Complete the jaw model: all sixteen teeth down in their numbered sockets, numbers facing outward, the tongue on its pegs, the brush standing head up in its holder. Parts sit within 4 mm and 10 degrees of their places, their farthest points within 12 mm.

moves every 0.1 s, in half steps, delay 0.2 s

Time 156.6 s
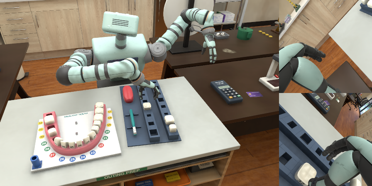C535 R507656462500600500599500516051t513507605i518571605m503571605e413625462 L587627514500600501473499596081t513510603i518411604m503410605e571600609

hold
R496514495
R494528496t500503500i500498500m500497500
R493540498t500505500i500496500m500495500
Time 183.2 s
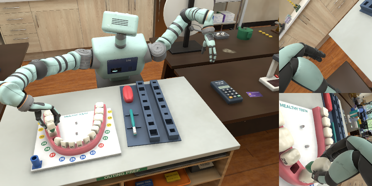C535 R409650407521594474578500563024t514520604i517557605m503557605e377624472 L586626515500600500473500596081t513510603i518411604m503410605e571600609

Rt500515496
hold
R501502504
R503512501497500499500
R502522499
R503534501
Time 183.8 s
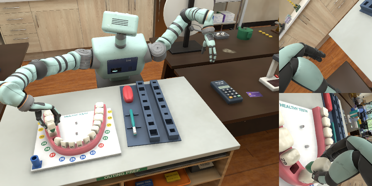C535 R409650407522594474578500563024t513520604i517557605m503557605e377624472 L586626515500600500473500596081t513510603i518411604m503410605e571600609

R501542502499498498500
R499546503
R499542504
R499530504
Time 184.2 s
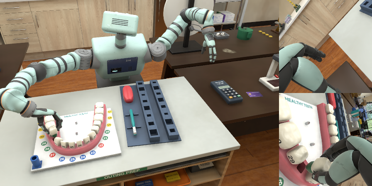C535 R410658407523594473577500563024t513520604i517557605m503557605e375628472 L586626515500600500473500596081t513510603i518411604m503410605e571600609

R499522504
R501518502t501517496i500488497m500494498
R502514499t502519494i500487496
Rt503522493i500486495m501493497
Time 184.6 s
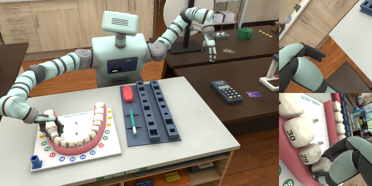C535 R409665407523593473577500563024t512520604i517557605m503557605e373631473 L586626515500600500473500596081t513510603i518411604m503410605e571600609

R501502502
Ri499487496
Rt503521494
Rt501512497i500493498m500496499
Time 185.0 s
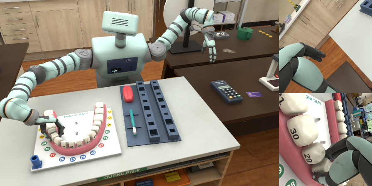C535 R410667407523593473577499563024t512520604i518556605m504556605e373632473 L586627515500600500473500596081t513510603i518411604m503410605e571600609

R501500502t500501500i500499500m500499500
R501498502t500499500i501501500m500501500
R501498502t500499500i500502500m500502500
R501492502t500499500i500502500m500502500
R501482502t500498500i500503500m500503500
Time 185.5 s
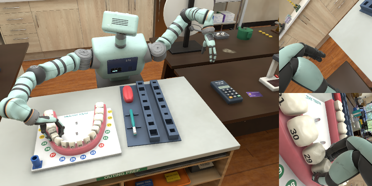C535 R410667407523593473577499563026t512518604i518557605m504557605e373632473 L586627515500600500473500596081t513510603i518411604m503410605e571600609

R501464504t500494500i500508500m500507500
R500444506t500495500m500507500
R507442512500492500500t501497500
R518462525500480500500
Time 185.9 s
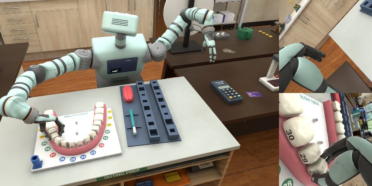C535 R410663407523593473577499563033t512515604i518561605m504561605e373630473 L586626515500600500473499596081t513510603i518411604m503410605e571600609

R532482541503466503500t501497500i500504500m500504500
R549492563505448507500t500491500i500509500m500509500
R560496578505436509500t500486500i500514500m500514500
R568498586505428509500t500489500i500511500
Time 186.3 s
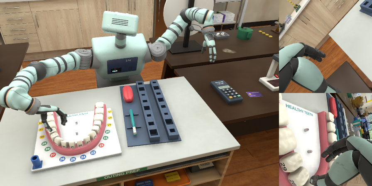C535 R414655412526594477567500574042t513512604i518566605m504566605e375626472 L586626515500600500473500596081t513510603i518411604m503410605e571600609

R572498591503426509500
R572498591502426510500
R572498593502424510500
R572498593502424510500
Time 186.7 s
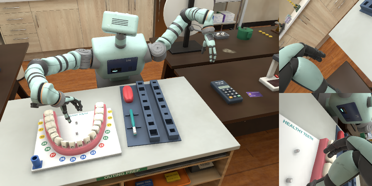C535 R428655430526596494521501598068t513500605i518580605m504580605e379622471 L586626515500600500473499596081t513510603i518411604m503410605e571600609

R572498591500424511500
R572498591497426510500
R572498593495426508500e578452499
R570498594495426508500
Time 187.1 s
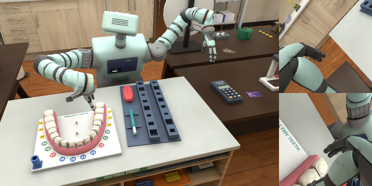C535 R444655451517598506463500593069t513499604i518580605m504580605e390615469 L586626515500600501473499596081t513510603i518411604m503410605e571600609

R570496594492426507500
R570496592491426505500
R570500592492426503500
R567504590492428503500
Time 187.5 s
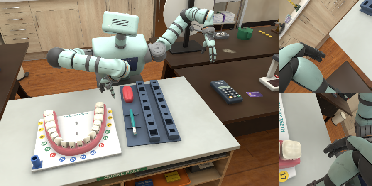C535 R460655471506600508419500558069t513499604i518580605m504580605e408606470 L587627515500600500473499596081t513510603i518411604m503410605e571600609

R561514584492434501500
R551532571493444498500
R537540550495458498500
R519530529499476498500
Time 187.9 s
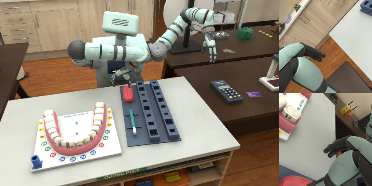C535 R475657490499600502400499507069t513499604i518580605m504580605e430600475 L587627515500600500473499596081t513510603i518411604m503410605e571600609

R507516514501490497500
R499506504499498498500
hold
hold
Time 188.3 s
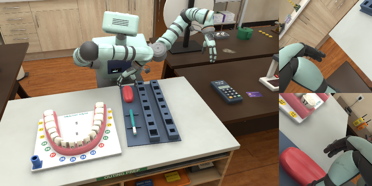C535 R481664498500600500401500485069t513499604i518580605m504580605e440603477 L587627515500600500473499596081t513510603i518411604m503410605e571600608

hold
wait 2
R496496499
hold
hold
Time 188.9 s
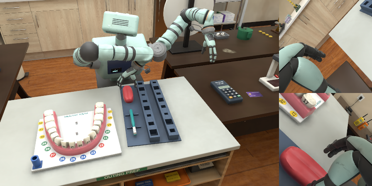C535 R481664498500600500401500485069t513499604i518580605m504580605e440603477 L587627515500600500473500596081t513510603i518411604m503410605e571600609

R498498501
hold
R498504501
R498514501
R498524501502498499500t500505500i500494500m500495500
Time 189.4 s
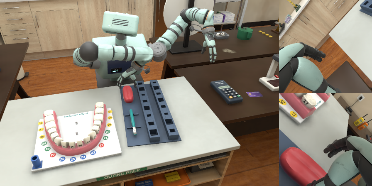C535 R481664497500600500401500485069t513499604i518580605m504580605e440603477 L587627515500600500473500596081t513510603i518411604m503410605e571600608

R498536501
R498538501500498500500t500505500i500494500m500495500
R497534503t500505500i500494500m500495500
R497524503t500505500i500494500m500495500
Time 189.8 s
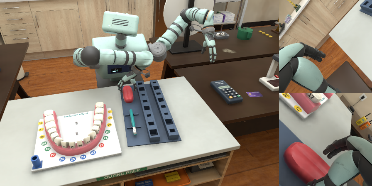C535 R481671497500600500401500484060t513502604i518575605m504576605e441607475 L587627515500600500473500596081t513510603i518411604m503410605e571600608

R498512501t500505500i500494500m500495500
R498506501t499500500i500501500m500495500
Rt500501500i500499500m499500500
Rt500510500i500494500m500498500
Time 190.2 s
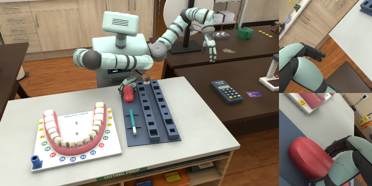C535 R481676497500600500401500483052t513506604i518570605m504571605e442611473 L587627515500600500473500596081t513510603i518411604m503410605e571600609

Rt501520498i499487499m500495499
Rt502527496i499483498m500492499
R496492501
R496484501t502526495i500482497m500490498
R499462503
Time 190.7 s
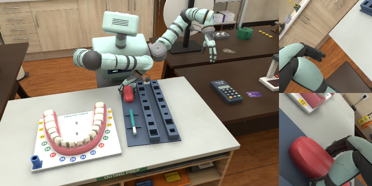C535 R481676497500600500401500483050t513508604i518570605m503570605e442612473 L587627515500600500473500596081t513510603i518411604m503410605e571600608

R499432503
R496414501e481442524
R494414500e480444527
R487432488
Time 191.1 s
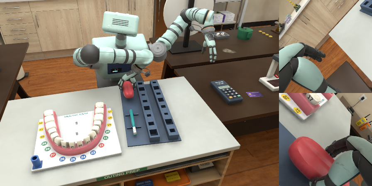C535 R481666497500600500401500483049t513508604i518569605m503570605e441605475 L587627515500600500473500596081t513510603i518411604m503410605e571600609

R473460467
R455480446500498500500
R434492424500496500500
R421498412498496501500
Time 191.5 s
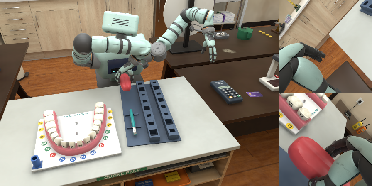C535 R476654492500600500401500483049t513508604i518569605m503570605e433595480 L587627515500600500473500596081t513510603i518411604m503410605e571600609

R416498405498496501500
R416496403498496501500
R415496401498496501500
R415498401498494501500
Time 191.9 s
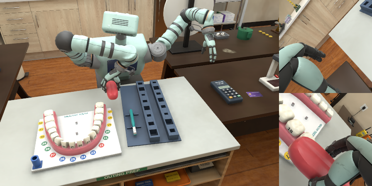C535 R460654472501600501402501480049t513508604i518569605m503570605e415592479 L586627515500600500473500596081t513510603i518411604m503410605e571600609

R415498401498494501500
R415496401498496501500
R417496402498496501500
R423498411496496501500
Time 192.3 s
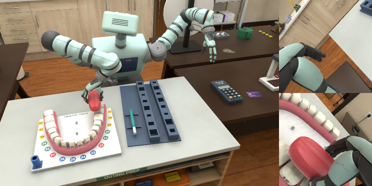C535 R442654450501600501403501477049t513508604i518569605m503570605e399592480 L587627515500600500473500596081t513510603i518411604m503410605e571600609

R435498428496496501500
R455506448
R474520471
R490536489
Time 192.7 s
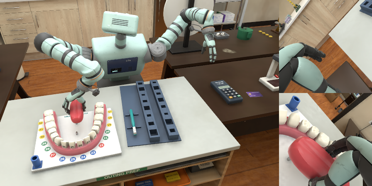C535 R426654432501600501403501474049t513508604i518569605m503570605e390594481 L586626515500600500473500596081t513510603i518411604m503410605e571600609

R497552497
R498552501
R499536503
R499516503
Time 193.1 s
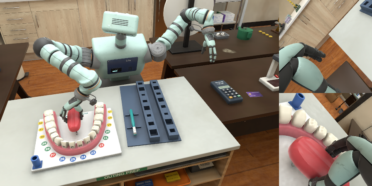C535 R424664429500600500403500474049t513508604i518569605m503570605e389599478 L586627515500600500473500596081t513510603i518411604m503410605e571600609

R499502503
hold
hold
hold
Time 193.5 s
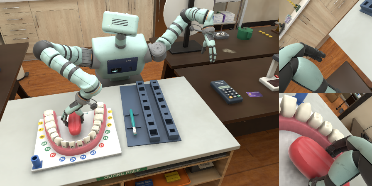C535 R424668429500600500403500474049t513508604i518569605m503570605e389601476 L586626515500600500473500596081t513510603i518411604m503410605e571600609

R500504500503500501500
R504512499e510516486
R503516501503498501500
R499516503
R499512503
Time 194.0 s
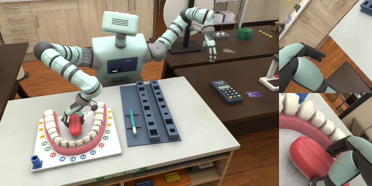C535 R425670428500600501403500474049t513508604i518569605m503570605e390603475 L586626515500600500473500596081t513510603i518411604m503410605e571600609

R499512503
R498512501
R498510501
hold
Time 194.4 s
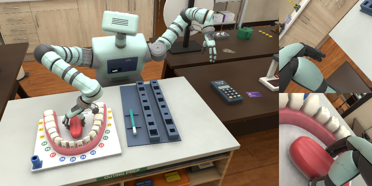C535 R425673429499600502404500473049t513508604i519569605m503570605e390605474 L586627515500600500473500596081t513510603i518411604m503410605e571600609

hold
hold
Rt501514499i499491499m501495499
R498500501t501500500i500500501m500499500
R499498503t500499500i500501500m500501500
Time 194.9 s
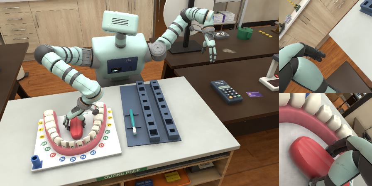C535 R425674429499600502404500473050t513507604i518569605m503570605e390605474 L587627515500600500473500596081t513510603i518411604m503410605e571600609

R499494503t500499500i500501500m500502500
R498486501t500498500i500502500m500502500
R499474503t500498500i500502500m500503500
R499448503t500492500i500508500m500508500
R499426503t500494500
